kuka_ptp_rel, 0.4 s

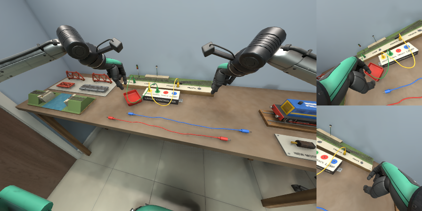R joints 93 41 -69 107 52 -83 69, 597 -92 151, 8 13 -99, 99 -11 6, 9, tips 15 30 125, 15 64 125, 6 44 74, -10 40 66, -21 39 59. L joints 115 77 -89 118 73 -70 54, 540 289 169, 4 -12 -99, -99 -15 -2, 13, tips 14 -27 124, 16 -66 126, 7 -43 74, -10 -40 66, -21 -39 60. Torso joints 170. Base. Head 15 31. Camera 183 23 416, 70 22 -68, 25 -97 -6

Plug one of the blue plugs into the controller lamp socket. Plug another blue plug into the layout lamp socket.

R: PTP_REL {A1 2.59, A2 1.05, A3 -5.48, A4 4.49, A5 -5.24, A6 -9.43, A7 -5.03}
R: GRIP(8.7)
L: PTP_REL {A1 2.32, A2 -5.71, A3 -5.67, A4 4.82, A5 -12.50, A6 -9.24, A7 2.12}
L: GRIP(13.1)
SET_torso({t1 0.8})
